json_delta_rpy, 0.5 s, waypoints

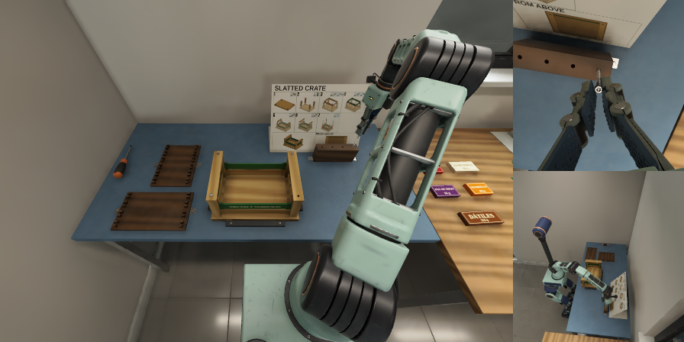R 600 -289 170, 0 0 -100, 42 -91 0, 10. Base. Head 0 53. Camera -6 135 688, 61 0 -79, 0 -100 0

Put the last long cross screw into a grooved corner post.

{"arm": {"position": {"x": 0.0, "y": 0.0, "z": 14.3}, "grip": 0.00}, "base": {"forward": 0.0, "left": 0.1, "turn_left": 0.0}, "head": {"pan": 0.1, "tilt": 0.0}}
